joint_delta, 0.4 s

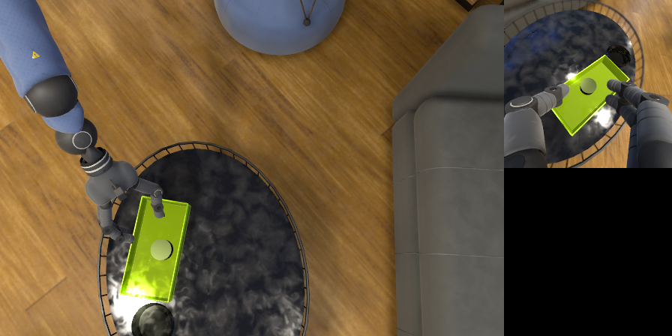R joints 103 38 -141 80 -8 6 -171, 1040 -302 547, 55 36 -75, 65 -75 11, 65, tips 0 -45 177, 15 42 178, -15 44 178. Torso joints 399. Camera 1108 -35 1479, -23 -2 -97, -8 100 0

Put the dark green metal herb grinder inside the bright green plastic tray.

R515526509544475464511501t500499500i500500500m500500500
